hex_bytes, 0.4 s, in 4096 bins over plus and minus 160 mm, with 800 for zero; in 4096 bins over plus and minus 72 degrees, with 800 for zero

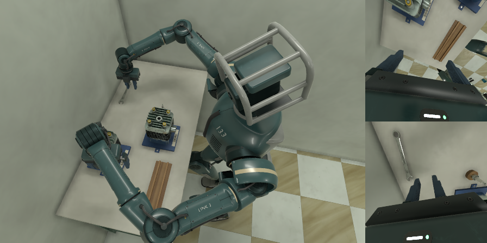R -267 900 806, 1 100 -1, 99 -1 -10, 30. L -248 739 292, -1 100 0, 100 1 2, 110. Base. Camera 1016, 1 84 54, 100 -1 0

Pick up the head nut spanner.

ADA5809FB7FE7FA888B97800800800800800800000800800800
